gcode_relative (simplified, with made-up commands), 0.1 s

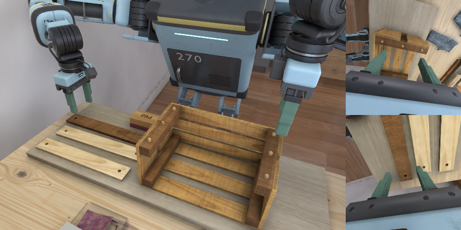R 414 -312 104, -1 0 -100, 100 -6 -1, 58. L 505 252 262, 1 0 -100, 100 -6 1, 75. Base. Camera 945 181 538, -77 -27 -58, -34 94 2

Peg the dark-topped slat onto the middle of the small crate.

T1 G91 G1 X-0.7 Y-0.2 Z-3.7
